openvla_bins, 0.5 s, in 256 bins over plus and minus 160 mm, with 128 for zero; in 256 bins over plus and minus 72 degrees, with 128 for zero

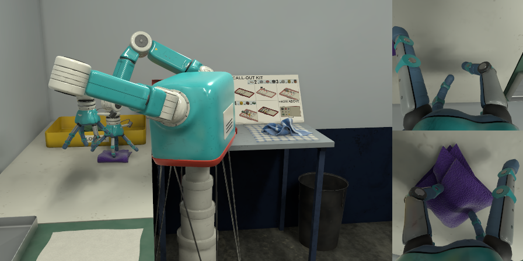R -347 92 1719, 1 97 26, 5 26 -96, 70, tips 0 -42 123, 92 0 113, 0 41 123, -96 0 108. L -374 47 1403, 0 96 26, 76 17 -63, 25, tips 0 19 123, 95 0 110, 0 -19 123, -96 0 109. Base. Camera 573, 0 -97 -26

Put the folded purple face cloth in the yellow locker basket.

128 132 129 128 128 128 141 128 128 128 127 128 129 128 128 128 128 128 128 128 128 128 128 128 128 50 128 128 128 128 128 128 128 128 128 128 128 128 128 128 128
